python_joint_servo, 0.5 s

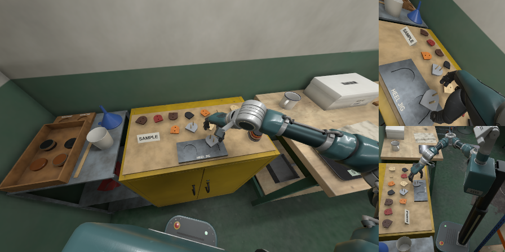R joints 79 49 -87 120 63 -56 31, 478 -26 93, 0 0 -100, 69 73 0, 72, tips 15 3 124, 24 90 125, 7 91 125, -10 40 66, -22 39 60. Torso joints 742. Base. Head 12 51. Camera 128 12 558, 62 13 -78, 20 -98 0
arm.servo_j([1.376, 0.847, -1.519, 2.103, 1.095, -0.985, 0.540])
arm.gripper.move(0.072)
arm.move_thumb(0.015, 0.003, 0.124)
arm.move_index(0.024, 0.090, 0.125)
arm.move_middle(0.007, 0.091, 0.125)
arm.move_ring(-0.010, 0.040, 0.066)
arm.move_little(-0.022, 0.039, 0.060)
torso.move(0.742)
base.move(0.000, 0.000, 0.000)
head.move(0.204, 0.887)

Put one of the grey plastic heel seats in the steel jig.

arm.servo_j([1.303, 0.831, -1.544, 2.072, 1.007, -0.938, 0.550])
arm.gripper.move(0.058)
arm.move_thumb(0.015, 0.011, 0.124)
arm.move_index(0.024, 0.086, 0.125)
arm.move_middle(0.006, 0.086, 0.125)
arm.move_little(-0.021, 0.039, 0.059)
